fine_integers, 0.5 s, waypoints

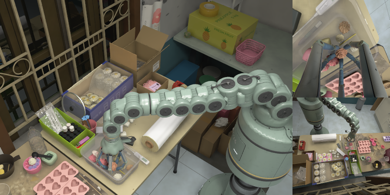R 694 2 783, 5 5 -100, 73 68 7, 34, tips 0 -22 190, 22 -7 190, 14 19 191, -14 20 191, -22 -7 190. Camera 659 782 1977, -10 -71 -70, -99 12 2
69413,164,78330,12396,28578,1018,3442,0,-2202,19040,2166,-704,19034,1397,1923,19073,-1436,1977,19078,-2240,-728,19042

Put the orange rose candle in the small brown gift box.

69362,191,85179,12374,28596,995,1942,0,-1470,18823,869,-302,18609,537,716,18617,-563,751,18618,-898,-312,18628
